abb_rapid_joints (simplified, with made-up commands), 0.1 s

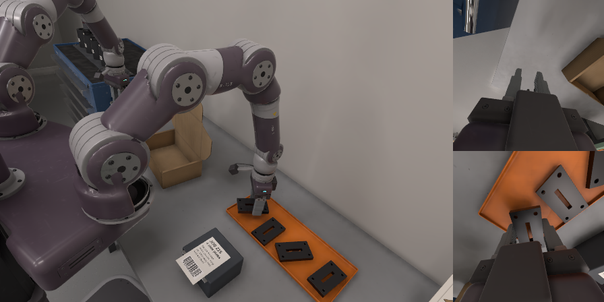R joints 21 48 30 84 0 19 33, 439 -332 47, 0 0 -100, -81 -58 0, 55. L joints 22 48 6 90 0 38 -21, 481 354 162, -3 0 -100, 1 -100 0, 30. Torso joints 785. Base. Camera -141 -523 683, 71 39 -59, 54 -83 9
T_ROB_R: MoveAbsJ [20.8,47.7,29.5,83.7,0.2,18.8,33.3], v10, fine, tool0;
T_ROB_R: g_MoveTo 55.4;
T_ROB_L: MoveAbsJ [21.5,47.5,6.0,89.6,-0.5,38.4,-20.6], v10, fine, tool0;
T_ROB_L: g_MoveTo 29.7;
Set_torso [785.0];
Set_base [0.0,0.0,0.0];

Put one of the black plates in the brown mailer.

T_ROB_R: MoveAbsJ [19.9,39.3,29.5,89.8,0.1,21.2,32.7], v400, fine, tool0;
T_ROB_R: g_MoveTo 45.3;
Set_base [0.0,0.1,0.0];
